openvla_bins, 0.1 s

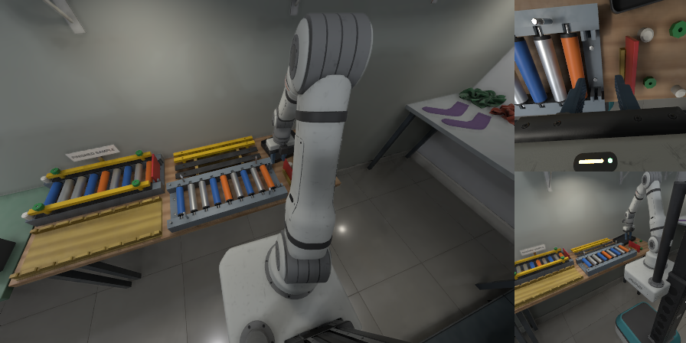R 97 -56 807, 0 61 79, 94 -26 20, 41. Base. Camera 740, 0 -61 -79

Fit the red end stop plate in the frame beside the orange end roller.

139 133 129 128 129 129 73 128 128 128
